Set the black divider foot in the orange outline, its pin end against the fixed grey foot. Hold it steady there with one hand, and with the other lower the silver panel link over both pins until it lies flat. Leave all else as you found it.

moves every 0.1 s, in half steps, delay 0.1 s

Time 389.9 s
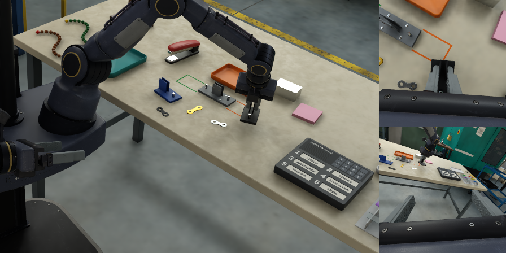C537 R461721514585518550552456427110e368660527 L579766638512592536595500468014e505670616

L502496509500538500500
L501498506500538500500
L500498508500540500500
L500498510500540500500
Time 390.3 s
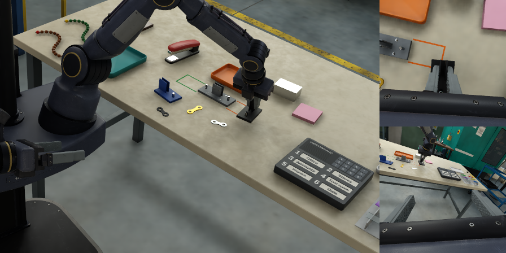C537 R461721514585518550552456427110e368660527 L579766640521593531582500443014e502667621

L500496508500538500500
L501496506500538500500
L501496506500538500500
L499498508500538500500
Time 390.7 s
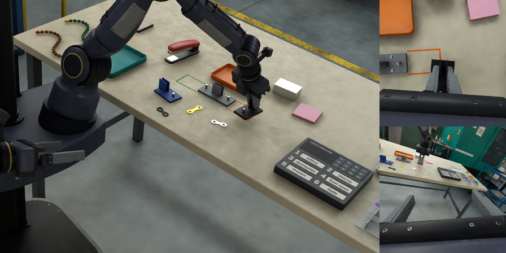C537 R461721514585518550552456427110e368660527 L580766642529593524563501422014e499665628

L499498508500540500500
L499498506500540500500
L501498506500540500500
L499498508500538500500
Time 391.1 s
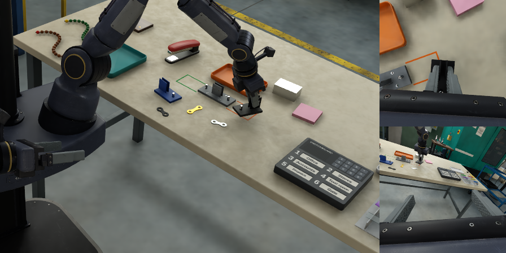C537 R461721514585518550552456427110e368660527 L580766643535593515537501407014e497664634

L499498508500538500500
L499496508500540500500
L499496506500540500500
L497496506500540500500
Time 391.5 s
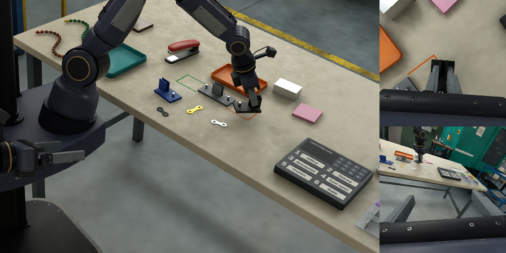C537 R461721514585518550552456427110e368660527 L580766644537593505510501401014e496664640

L497498506500540500500
L497498506500540500500
L499498508500540500500
L497498507500538500500
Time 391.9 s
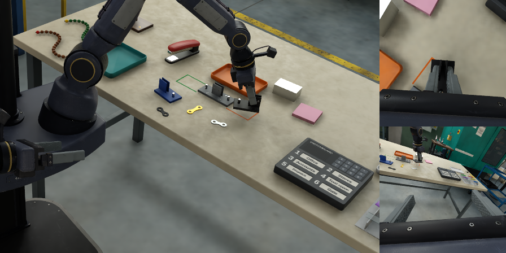C537 R461721514585518550552456427110e368660527 L580766645537593494481501402014e496665645

L497498507500540500500
L495504507500540500500
L494512509500538500500
L494518509500536500500
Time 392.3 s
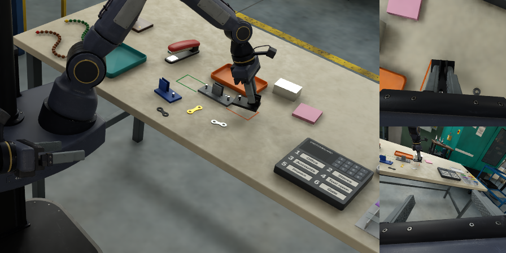C537 R461721514585518550552456427110e368660527 L580767647534593484454501411014e497667648

L492520509500530500500
L493516507500520500500
L495510505500512500500
L498502502500506500500
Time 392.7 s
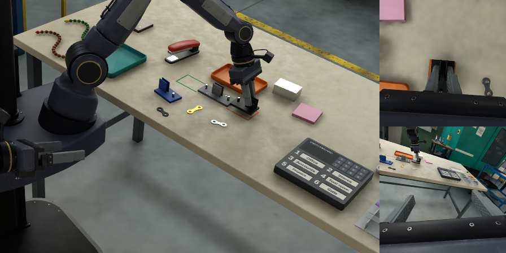C537 R461721514585518550552456427110e368660527 L579771648530593477438501421014e500669651

hold
hold
L496502501
L495506503
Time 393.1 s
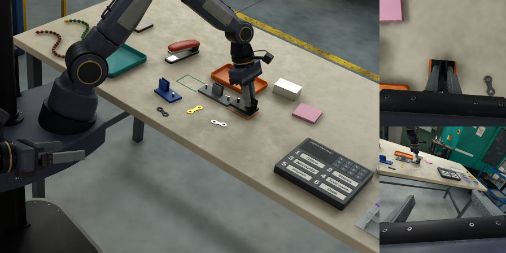C537 R461721514585518550552456427110e368660527 L579772649529593477437501422014e500670651

L493510505
L493510505
L491508504
L493504505
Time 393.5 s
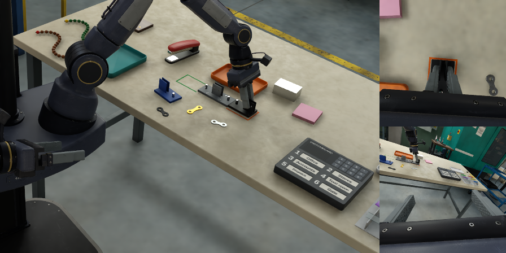C537 R461721514585518550552456427110e368660527 L578774649529593477437501422014e501670652

L495500503
L495500503500500498520
hold
hold
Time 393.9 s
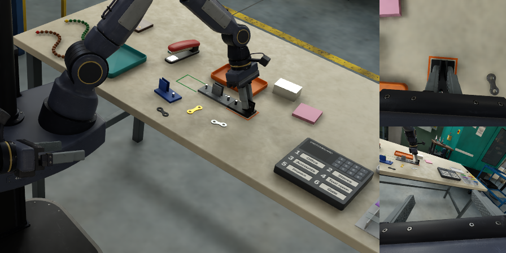C537 R461721514585518550552456427110e368660527 L578774650530592477437501422014e500670652

hold
hold
hold
hold
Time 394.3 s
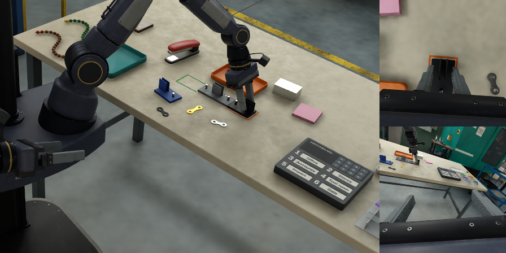C537 R461721514585518550552456427110e368660527 L577775650530593477437501422034e500670652

hold
L496492501500500502503
L495482503502500502505
L491468502502496502500
L486458499503494505508
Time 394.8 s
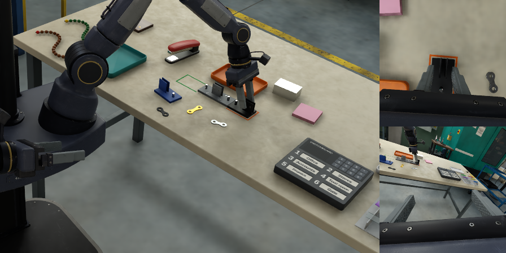C537 R461721514585518550552456427110e368660526 L577772650529593478438501422034e499669651

L476454489504490509500
L464460475508488514500
L449476456511484518500
L437490443512480521504
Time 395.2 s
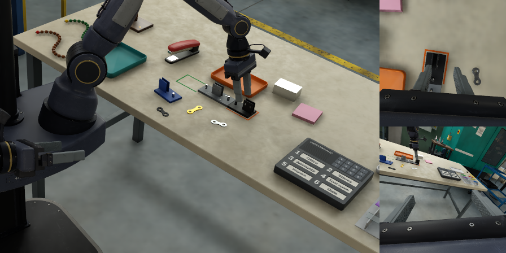C537 R461721514585518550552456427110e368660526 L571764647523596484443500418042e494665648

L435508443512476523500
L441522448514476523500
L451530458512478523500
L463532471509482518500
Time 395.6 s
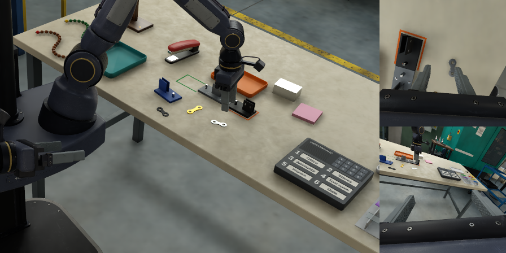C537 R461721514585518550552456427110e368660526 L558768634507600497459500409046e492662643

L475524483506488513500
L484516489504492509500
L491506496
hold
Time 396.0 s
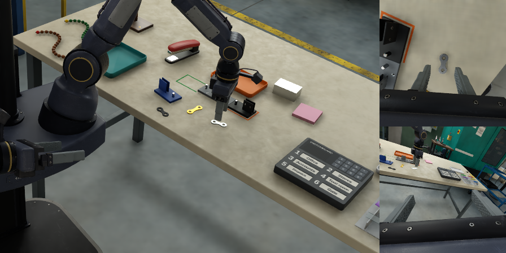C537 R461721514585518550552456427110e368660527 L555772631501600500466501406046e494663642

hold
L500498500
L500500500
L498508500
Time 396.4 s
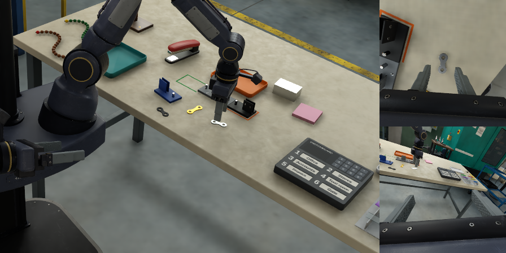C537 R461721514585518550552456427110e368660527 L555772631501600500466500406046e495664642

L498516500
L500528502
L500532502500500500492
L498528502
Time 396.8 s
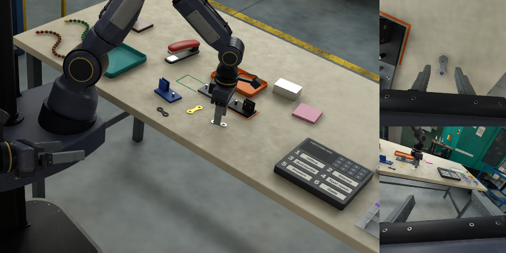C537 R461721514585518550552456427110e368660527 L555777631500600500465500406046e498665641

L500518500
hold
L500502502
L498502502
L498502502500500500462
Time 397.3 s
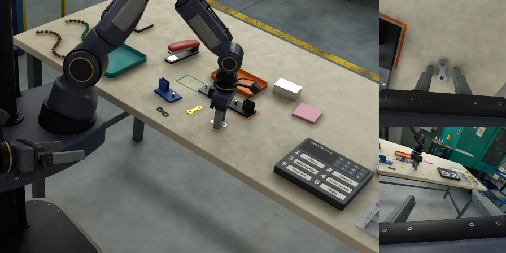C537 R461721514585518550552456427110e368660527 L555780631500600500465500406038e499666641

hold
hold
hold
hold
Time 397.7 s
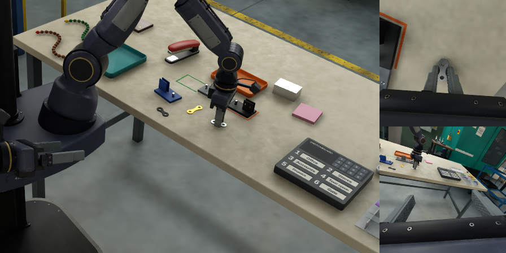C537 R461721514585518550552456427110e368660527 L554780631500600500465500406016e499666641

hold
R506502511500500500491 L500494502500502500500
R516506523502500502482 L501484504500504500500
R531512542503500505500 L502466509500508500500
R544518559503502505472 L504452513500514500500
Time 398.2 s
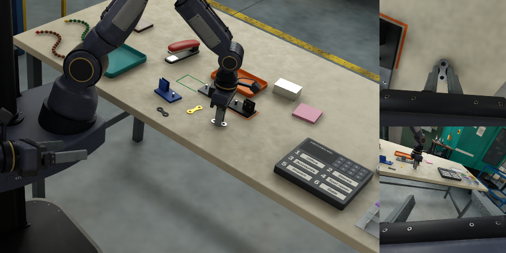C537 R463722517585519550553457426110e369660526 L555778632500600500464500407016e498665641

R557524576503502507500 L507448530500518500500
R564528583505502507463 L509454549500520500500
R567528586505502507500 L515470570500520500500
R567528586504504509472 L521486583500520500500
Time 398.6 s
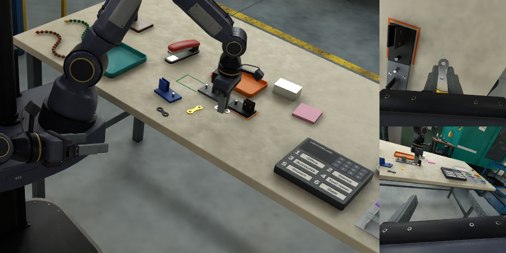C537 R476728533584521550554462425085e376661525 L557768639500600500452500412016e494663644

R567530588504504509500 L525500584500518500500
R565530588505502507490 L527512570500516500500
R567530586505502507500 L527520550500514500500
R569528586505504507491 L526522533500512498500
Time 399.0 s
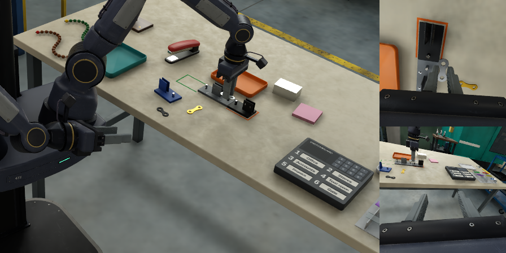C537 R490734551584524549555468423054e389663522 L562769655499600500441499419016e499667646

R567528588505504507500 L519518520502508498500
R565528586505502507491 L510510510500506498500
R568528584505502507500 L503504505500502500500
R567528586504504509491
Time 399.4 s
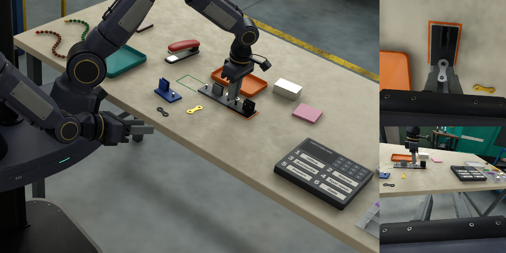C537 R503740567583527549555474421036e403666524 L566773659500600500436500423016e502670647

R567528586505504507500
R569528588505504507491
R570528584505504507500
R569526586505504507492
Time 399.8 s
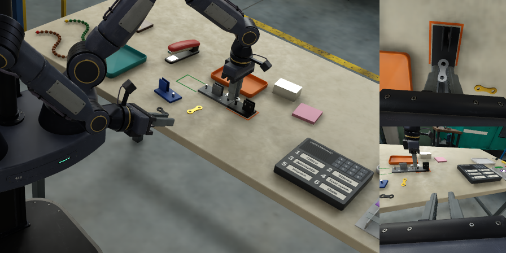C537 R519747588582531548555481419018e425672538 L566773659500600500436500423016e502670647

R568526584505504507500
R569528586505504507492
R568528582505504507500
R570526584505504507500e553544585
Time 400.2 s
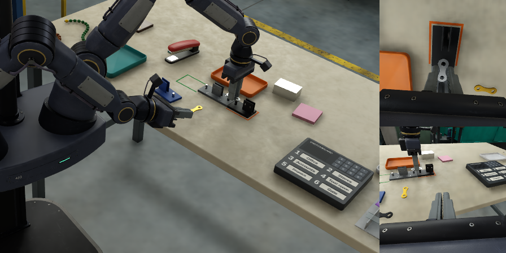C537 R533754606581534547554487417000e438679553 L566773659500600500436500423016e502670647

R571526587505504507500e546544602
R569526586505504505500e538550609
R569526586505506505500e534560602
R568526584505506507500e533572584
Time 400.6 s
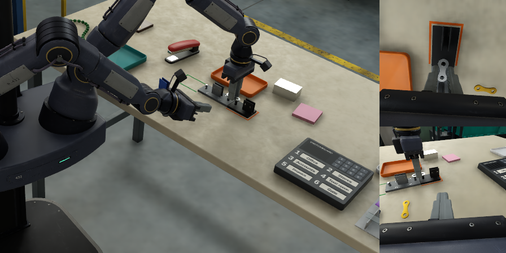C537 R547760624580537547553493415000e446690573 L566773659500600500436500423016e502670647

R568528582505504507500e534584566
R566530573503504505500
R557528555504504503500
R547526541504502503500
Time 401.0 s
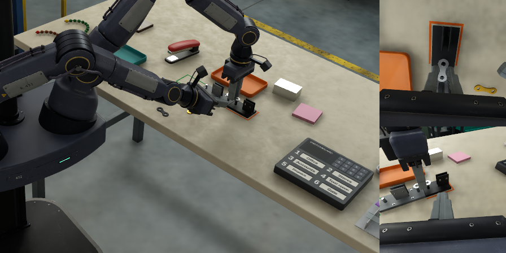C537 R561767641579540546551498414000e454708583 L566773659500600500436500423016e502670647

R535520521
R523514506502502500500
R510504500
hold
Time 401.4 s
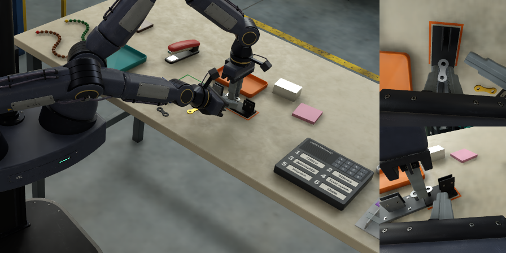C537 R568771646579541545550500413000e458721581 L566773659500600500436500423016e502670647

R498496498
hold
R498498502
R503500507
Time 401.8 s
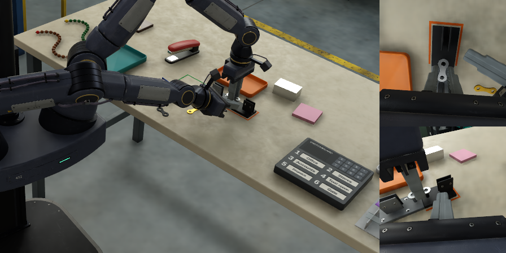C537 R568771646579541545550500413000e458721581 L566773659500600500436500423016e502670647

R510506510
R518510512
R519514510
R511514504
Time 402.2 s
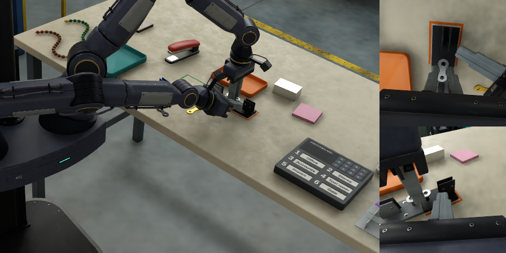C537 R572774648579541545550500413000e459733583 L566773659500600500436500423016e502670647

R504510501
R498504500
R496502499
hold
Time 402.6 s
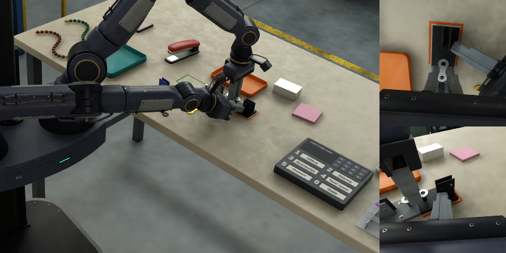C537 R573775648579541546550500413000e458737585 L566773659500600500436500423016e502670647

hold
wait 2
L498500502
L498504502
L498506502
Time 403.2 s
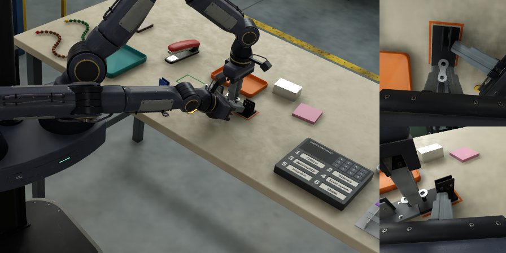C537 R573775648579540546550500413000e458738585 L566773659500600500436500423016e503670647

L496508499
L496510499
L498514500e509508508
L498516502
